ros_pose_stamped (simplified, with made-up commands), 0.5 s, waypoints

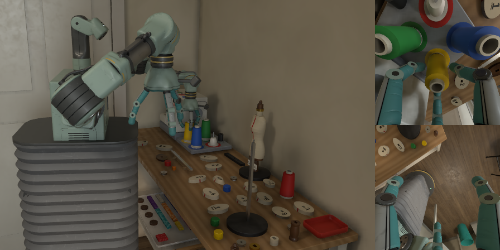R 278 -419 398, 0 0 -100, -71 -71 0, 142, tips 0 -82 147, 71 41 147, -71 41 147. L 490 462 108, 0 0 -100, 0 -100 0, 56, tips 0 36 146, 31 -18 146, -31 -19 146. Base. Camera 202 -1414 696, 14 95 -29, 99 -14 3
right_pose: {position: {x: 0.2783, y: -0.4187, z: 0.3977}, orientation: {x: -0.924, y: 0.382, z: -0.001, w: 0.001}}
right_gripper: {position: 0.1421}
right_thumb: {thumb_x: 0.0000, thumb_y: -0.0818, thumb_z: 0.1467}
right_index: {index_x: 0.0707, index_y: 0.0408, index_z: 0.1467}
right_middle: {middle_x: -0.0707, middle_y: 0.0408, middle_z: 0.1467}
left_pose: {position: {x: 0.4900, y: 0.4622, z: 0.1080}, orientation: {x: -1.000, y: 0.002, z: 0.001, w: 0.002}}
left_gripper: {position: 0.0563}
left_thumb: {thumb_x: 0.0000, thumb_y: 0.0357, thumb_z: 0.1463}
left_index: {index_x: 0.0313, index_y: -0.0185, index_z: 0.1464}
left_middle: {middle_x: -0.0313, middle_y: -0.0186, middle_z: 0.1463}
base: {forward: 0.0000, left: 0.0000, turn_left: 0.000}

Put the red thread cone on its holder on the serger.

right_pose: {position: {x: 0.2782, y: -0.4193, z: 0.3975}, orientation: {x: -0.924, y: 0.382, z: -0.001, w: -0.001}}
right_index: {index_x: 0.0707, index_y: 0.0408, index_z: 0.1468}
left_pose: {position: {x: 0.4900, y: 0.4622, z: 0.1380}, orientation: {x: -1.000, y: 0.002, z: 0.001, w: 0.004}}
left_gripper: {position: 0.0592}
left_thumb: {thumb_x: 0.0000, thumb_y: 0.0371, thumb_z: 0.1462}
left_index: {index_x: 0.0330, index_y: -0.0196, index_z: 0.1463}
left_middle: {middle_x: -0.0327, middle_y: -0.0186, middle_z: 0.1462}
base: {forward: -0.0003, left: -0.0001, turn_left: 0.000}
